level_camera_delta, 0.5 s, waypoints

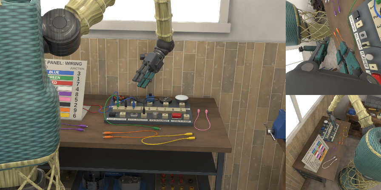R -2 562 1693, -51 65 -56, 52 76 40, 32. Base. Camera 775, 1 35 94, 100 -2 0

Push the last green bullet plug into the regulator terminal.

R531502480487476484500 B500500500
